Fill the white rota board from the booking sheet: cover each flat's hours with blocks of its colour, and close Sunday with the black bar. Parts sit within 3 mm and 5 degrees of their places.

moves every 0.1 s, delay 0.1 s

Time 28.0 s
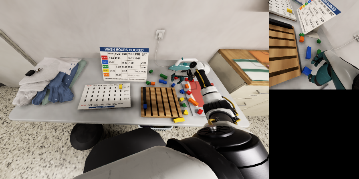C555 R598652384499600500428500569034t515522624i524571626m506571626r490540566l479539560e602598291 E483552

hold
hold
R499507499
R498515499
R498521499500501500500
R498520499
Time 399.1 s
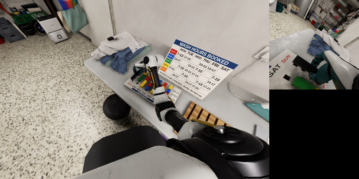C557 R515640385488599506420487558019t515528624i524562625m507562625r490543556l478542551e551618294 E483552

R500502499
R499504499
R499504499
R499504499
R500504499
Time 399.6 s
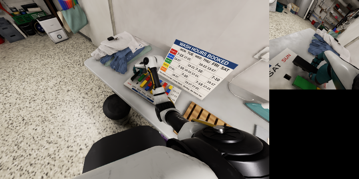C557 R515642385488599506420487558019t515528624i524562625m507562625r490543556l478542551e551618294 E483552

R500503499
R501501499500500499500
R502500499499500498500
R501500500497500495500
R498500501495500491500
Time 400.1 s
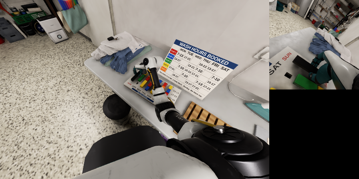C557 R515643385490599505420489559019t515528624i524562625m507562625r490543556l478542551e550618294 E483552

R497502501495500491500
R497503500496500494500
R498505499498500497500
R499505500
R499502499
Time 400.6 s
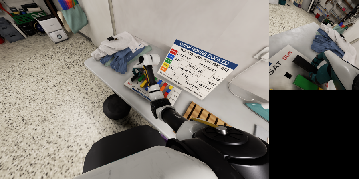C557 R514645385500600499419500559019t515528624i524562625m507562625r490543556l478542551e544616297 E483552

hold
hold
Rt501516496m498489495
hold
Rt500512497i499495499m499492496
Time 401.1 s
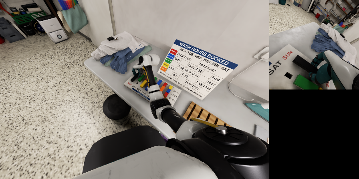C557 R514646385500600499419500559019t515528624i524562625m506562625r490543556l478542551e544616297 E483552

Rt500504499i500499500m501497499
Rt500499500i500501500m501501500
R500497499t500497500i500503500m501503500
R500495499t500496500i500505500m500505500
R500485499
R501474498t500499500i500503500m500505500r500499502l500499501
R510461492500497500500i500502500r500498504l500498504
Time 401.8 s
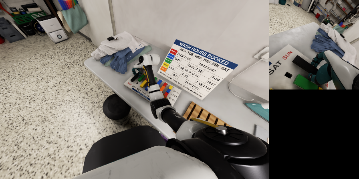C557 R514645385500600499419500559027t515524624i524567625m507566625r490543556l478542551e544616297 E483552

R521456485500495500500m500502500r500499503l501497504
R534459478500492500500r500499506l501499505
R542468473500490500500
R547477470499489500500l500500502
R548483470499489500500r500500502l500500502
